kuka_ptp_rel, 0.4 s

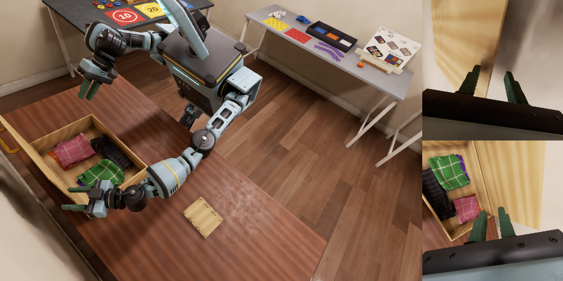R joints 130 20 -72 92 65 -99 -25, 604 -79 404, 64 -1 -77, 77 0 64, 22. L joints 108 15 -81 23 -15 40 -87, 833 141 246, 66 -74 -13, 74 67 -5, 46. Torso joints 404. Base. Camera 868 588 1005, -57 -29 -76, -63 75 19

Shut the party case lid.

L: PTP_REL {A1 -0.06, A2 -0.35, A3 -0.05, A4 0.93, A5 -0.24, A6 -1.25, A7 0.33}
